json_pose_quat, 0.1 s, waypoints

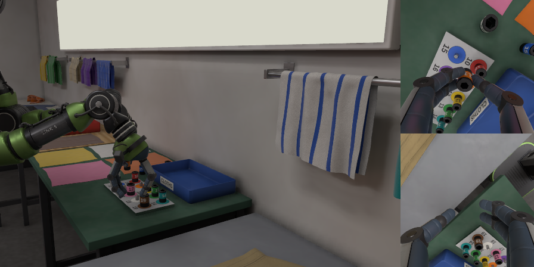R 388 -372 133, 0 0 -100, -77 64 0, 38, tips 0 -28 145, 12 27 146, -12 27 146. L 522 7 97, -1 1 -100, 91 42 0, 11, tips 0 13 145, 12 -12 146, -12 -17 146. Base. Camera 41 -1241 487, 53 82 -21, 84 -54 0
{"right": {"position": [0.388, -0.372, 0.133], "rotation": [0.002, 0.422, -0.907, 0.001], "gripper": 0.038, "thumb": [0.000, -0.028, 0.145], "index": [0.012, 0.027, 0.146], "middle": [-0.012, 0.027, 0.146]}, "left": {"position": [0.522, 0.007, 0.097], "rotation": [0.006, -0.537, -0.844, -0.003], "gripper": 0.011, "thumb": [0.000, 0.013, 0.145], "index": [0.012, -0.012, 0.146], "middle": [-0.012, -0.017, 0.146]}, "base": [0.000, 0.000, 0.000]}

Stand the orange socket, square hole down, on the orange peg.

{"right": {"rotation": [-0.001, 0.425, -0.905, 0.002], "index": [0.012, 0.028, 0.146]}, "left": {"position": [0.548, -0.032, 0.090], "rotation": [0.005, -0.528, -0.849, -0.002], "gripper": 0.000, "thumb": [0.000, 0.001, 0.140], "index": [0.012, -0.004, 0.142], "middle": [-0.012, -0.006, 0.142]}}
